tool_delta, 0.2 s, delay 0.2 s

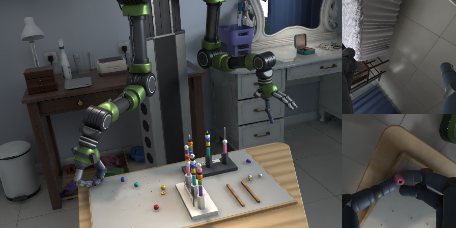R -327 656 1058, 0 100 0, 64 -1 77, 5, tips 0 -12 129, 12 14 131, -12 7 130. L 420 602 1429, 38 76 -53, -40 65 64, 126, tips 0 75 145, 12 -74 147, -12 -74 147. Base. Camera 670, -3 37 93, 100 9 0

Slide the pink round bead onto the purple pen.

R479521466500500492495t500503498i500495498m500499499 L500500500 B500500500
